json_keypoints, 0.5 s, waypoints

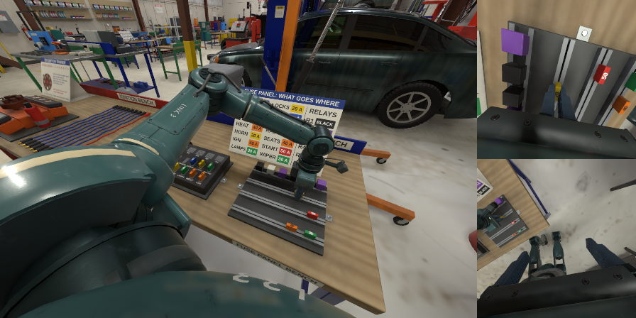R 393 -200 440, 0 0 -100, 0 -100 0, 110. L 485 146 44, 0 0 -100, -95 -31 0, 8. Base. Head 43 40. Camera 91 58 485, 56 52 -64, 68 -73 0
{"right": {"points": [392.9, -200.4, 559.9, 393.0, -135.3, 439.9, 392.9, -265.3, 439.9]}, "left": {"points": [485.6, 145.5, 164.3, 472.2, 141.5, 44.3, 498.6, 150.2, 44.3]}, "base": [0.0, 0.0, 0.000], "head": [0.751, 0.698]}

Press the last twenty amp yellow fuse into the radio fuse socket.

{"right": {"points": [392.6, -200.4, 559.5, 392.7, -135.3, 439.5, 392.6, -265.3, 439.4]}, "left": {"points": [483.7, 150.6, 203.3, 474.0, 147.8, 83.3, 493.0, 154.1, 83.3]}, "base": [-0.1, -0.1, 0.000], "head": [0.749, 0.697]}
